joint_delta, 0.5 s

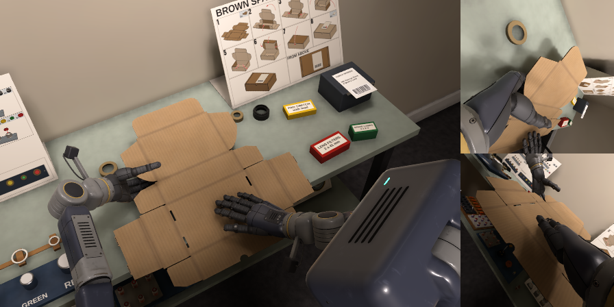R joints 60 56 -116 119 0 -46 60, 443 -51 777, 33 19 -93, 80 46 38, 30, tips 57 104 74, 27 143 97, 5 153 102, -18 145 97, -40 123 85. L joints 24 62 -44 43 92 -73 67, 670 90 880, -6 -100 -4, -55 0 83, 87, tips 15 5 125, 21 -98 125, 4 -98 125, -12 -99 122, -28 -99 105. Torso joints 467. Base. Camera -47 258 1758, 57 -31 -76, -50 -87 -2

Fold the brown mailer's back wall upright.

R508470461449462534511501t499500500i500500500m500500500r501498501l500500500 L512494498526494490443501t500500500i500500500m500500500r500500500l500499500 B500500500
